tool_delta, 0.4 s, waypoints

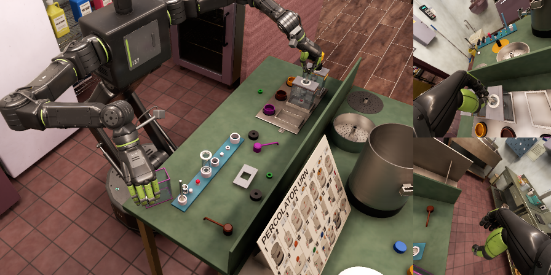R -162 801 567, 0 100 -1, 47 -1 -88, 50, tips 15 14 124, 21 79 125, 4 80 125, -12 80 122, -27 82 109. L 404 871 1197, 3 100 -2, -99 3 13, 0, tips 16 -39 124, 24 -54 125, 6 -53 125, -10 -43 56, -22 -41 51. Base. Camera 1066, -1 73 69, 100 1 0

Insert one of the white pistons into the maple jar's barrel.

R500500500500500500501t500501500i500499500m500500500r500501500l500500500 L500501504500500500500t501490496i499504498m500504498r500500501l501500501 B500500500
